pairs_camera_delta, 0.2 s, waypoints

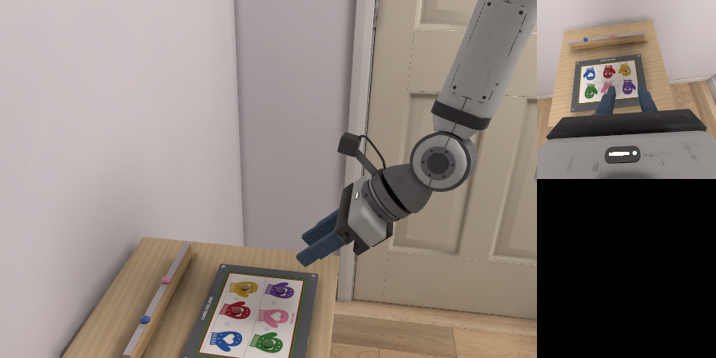R 59 96 760, -70 54 47, 21 -47 86, 39. Camera 548, -1 -88 -48

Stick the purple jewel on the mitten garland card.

position x=+13 y=-11 z=-9 rotation rx=+0.1 ry=+0.1 rz=+0.0 grip=+36
